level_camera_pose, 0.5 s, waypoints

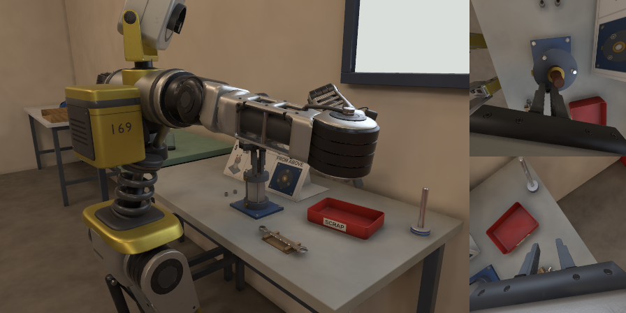R 276 275 777, 39 91 11, 28 0 -96, 32. L 67 329 1033, 0 100 0, 95 0 32, 12. Base. Camera 473, 0 26 96, 100 2 0
R569569444539591511528500404032 L517582508500600500595500532012 B500500500

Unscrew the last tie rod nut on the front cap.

L517582508500600500587500549027
